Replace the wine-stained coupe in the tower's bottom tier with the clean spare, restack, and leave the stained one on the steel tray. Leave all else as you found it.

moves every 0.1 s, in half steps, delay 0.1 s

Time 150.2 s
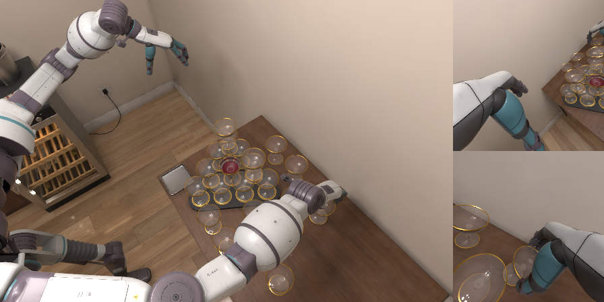C554 R557753366501600500588499548078t522509653i530608655m505607655e452675275 L421676482500600500405500470119t521513652i530370654m506370654e301680501

hold
hold
hold
hold
R500500500t501506500i499496500m501498500
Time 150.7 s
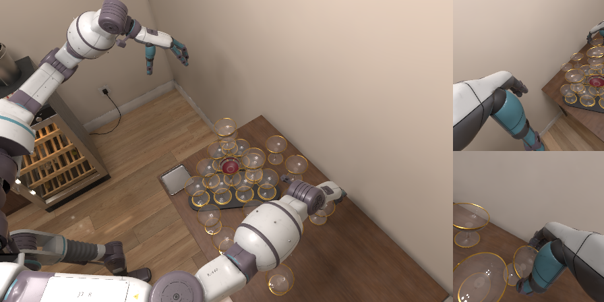C554 R557754366501600500588499548078t522509653i530608655m505607655e452676275 L421676482500600500405500470119t521513652i530370654m506370654e301680501

R500500500500498500500t500501500i500499500m500499500
Rt500499500i500501500m500501500
hold
Rt500499500i500501500m500502500
R500496500i500501500
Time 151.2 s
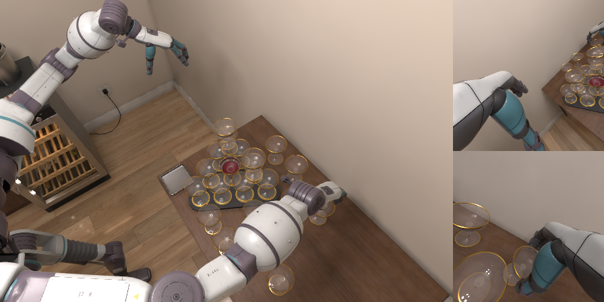C554 R557754366501600500587499549082t522507653i530609655m505608655e452676275 L421676482500600500405500470119t521513652i530370654m506370654e301680501

R500482500t500495500i500505500m500505500
R500468500t499491500i500510500m500508500
R500460500500502500500t499489500i500510500m500510500
R498466500t500494500i500505500
